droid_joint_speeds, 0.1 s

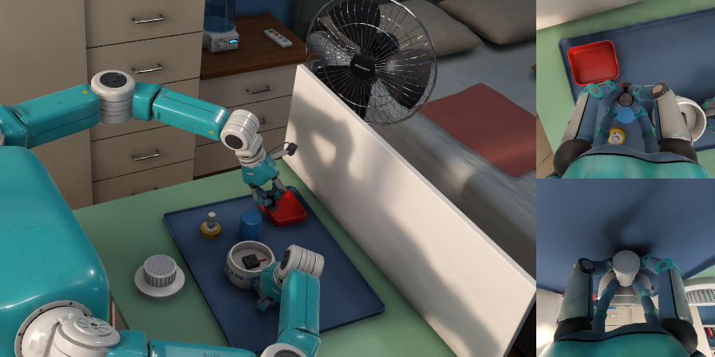R joints 67 39 -63 82 -89 62 99, 532 -78 831, 5 51 -86, -65 67 36, 32, tips 0 -23 123, 25 0 123, 0 22 122, -22 0 122. L joints 88 34 -74 69 -104 67 -7, 648 102 927, 42 -14 -90, 39 -86 32, 16, tips 0 14 121, 14 0 121, 0 -15 122, -15 0 122. Torso joints 391. Base. Camera -166 -928 2002, 48 62 -62, 84 -53 12

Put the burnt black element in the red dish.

[0.00, 0.00, 0.00, 0.00, 0.00, 0.00, 0.00, 0.87, 0.000, 0.000, 0.000, 0.000, 0.000, 0.000, 0.000, 0.000, 0.000, 0.000, 0.000, 0.000, 0.03, -0.32, 0.05, -1.23, 0.22, -0.02, -0.68, 0.99, 0.000, 0.000, 0.000, -0.004, -0.010, 0.007, 0.000, 0.000, 0.000, 0.008, -0.010, -0.008, 0.000, 0.000, 0.000, 0.00]
